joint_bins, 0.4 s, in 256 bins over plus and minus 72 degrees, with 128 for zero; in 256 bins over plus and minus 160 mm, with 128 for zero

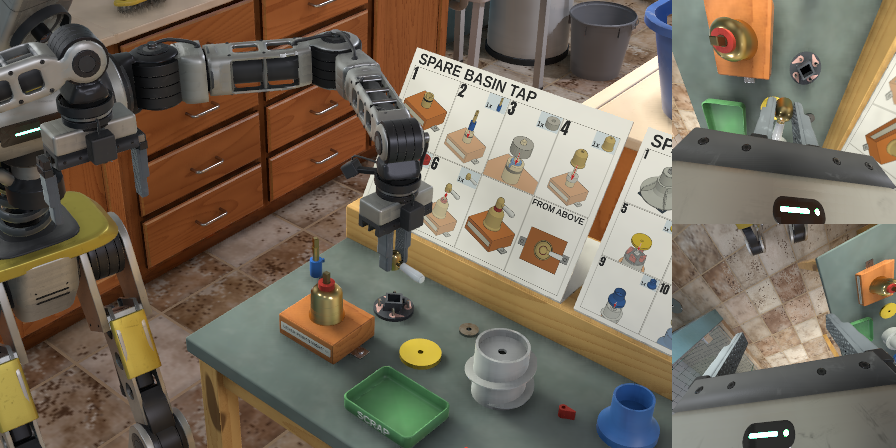R joints 121 16 -85 98 -59 98 -95, 341 -6 341, 0 0 -100, 0 100 0, 110. L joints 92 70 -93 90 92 -89 26, 448 410 140, -1 -1 -100, -9 100 -1, 23. Torso joints 395. Base. Camera 1459 -408 1052, -69 48 -55, 57 82 0

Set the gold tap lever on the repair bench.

128 128 128 127 128 129 128 255 116 119 118 97 131 148 96 0 126 128 128 128
